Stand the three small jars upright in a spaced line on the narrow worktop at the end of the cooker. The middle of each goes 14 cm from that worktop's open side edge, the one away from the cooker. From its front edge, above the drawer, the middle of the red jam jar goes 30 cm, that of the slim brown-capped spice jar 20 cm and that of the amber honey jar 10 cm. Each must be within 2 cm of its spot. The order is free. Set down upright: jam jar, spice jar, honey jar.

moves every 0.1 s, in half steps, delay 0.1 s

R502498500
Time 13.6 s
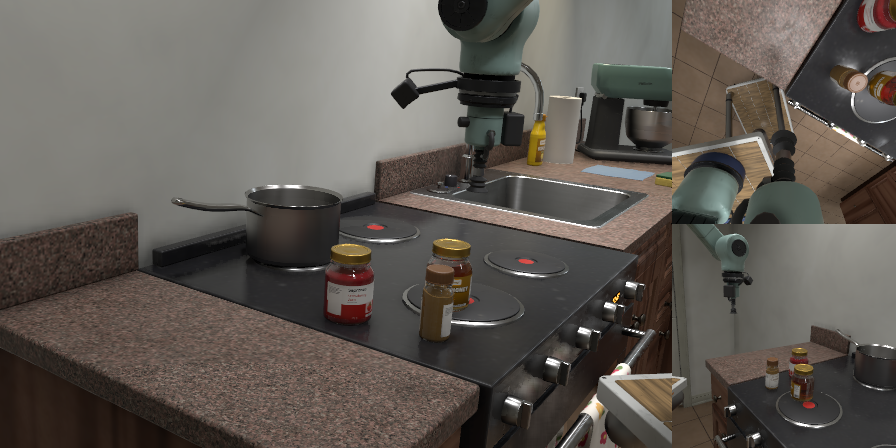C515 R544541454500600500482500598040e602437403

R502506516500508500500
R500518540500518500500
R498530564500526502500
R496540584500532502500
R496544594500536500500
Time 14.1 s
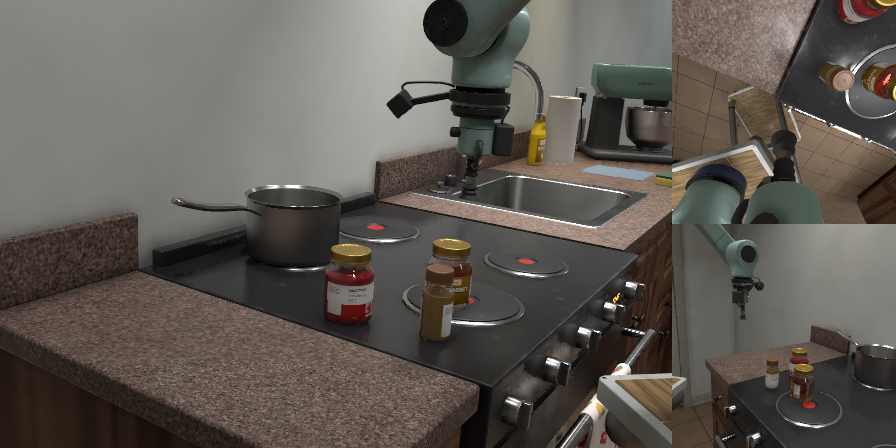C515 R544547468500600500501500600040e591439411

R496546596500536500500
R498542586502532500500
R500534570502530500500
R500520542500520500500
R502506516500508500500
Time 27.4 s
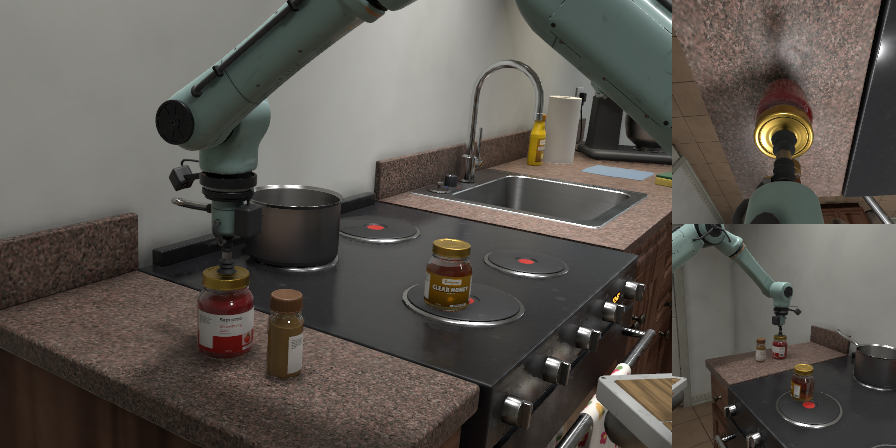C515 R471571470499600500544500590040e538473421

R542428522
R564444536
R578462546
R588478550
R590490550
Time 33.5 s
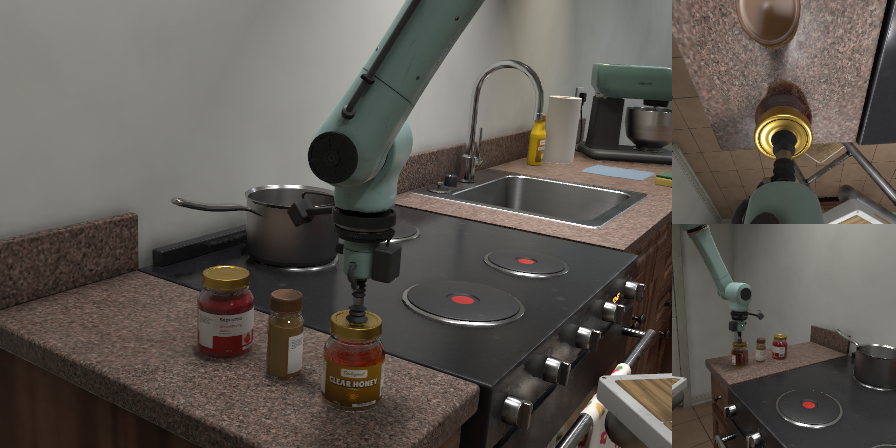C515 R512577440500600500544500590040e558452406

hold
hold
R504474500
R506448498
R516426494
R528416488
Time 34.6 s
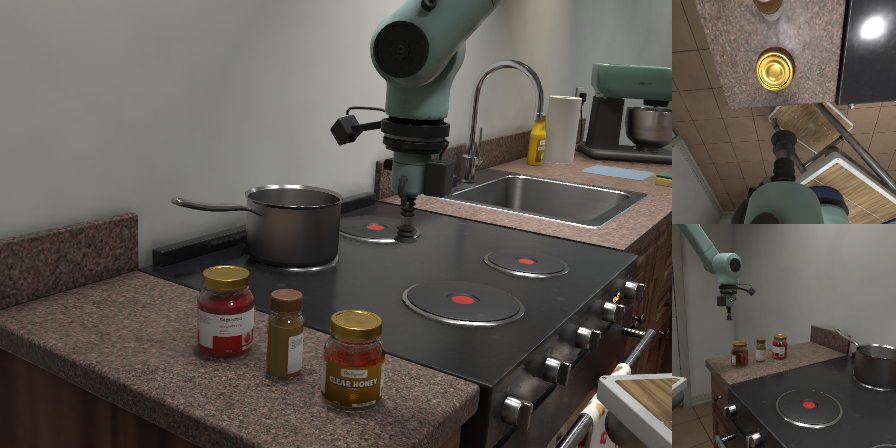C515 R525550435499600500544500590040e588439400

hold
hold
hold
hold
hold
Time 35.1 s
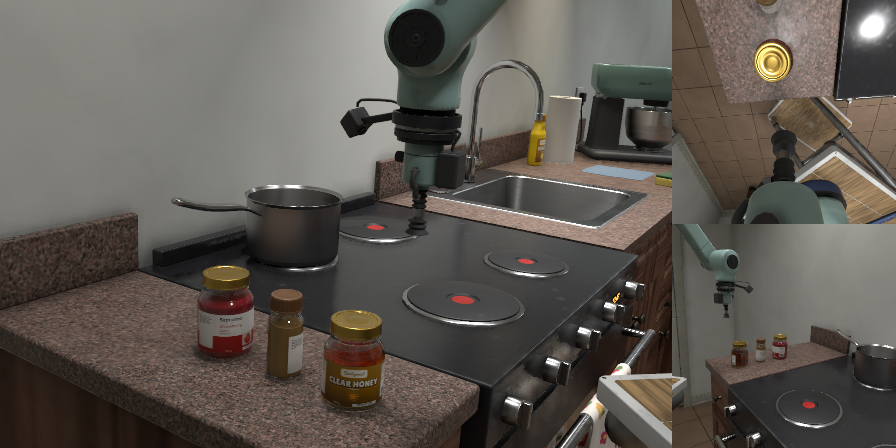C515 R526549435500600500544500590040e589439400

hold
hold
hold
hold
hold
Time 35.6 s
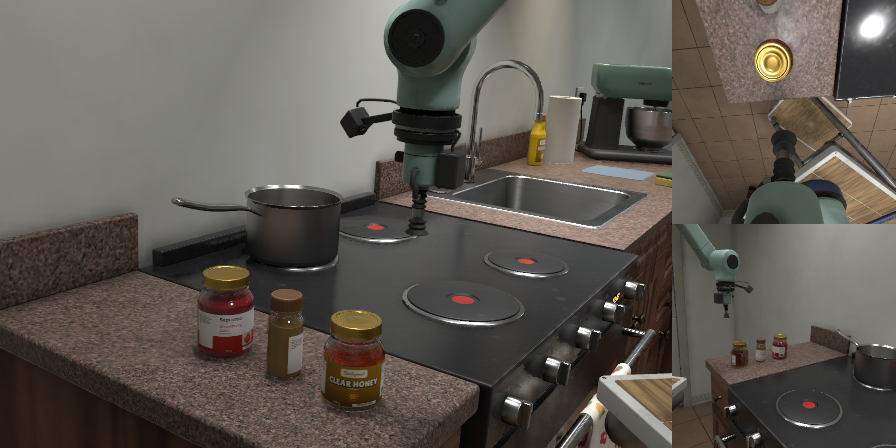C515 R526549435500600500544500590040e589439400

done
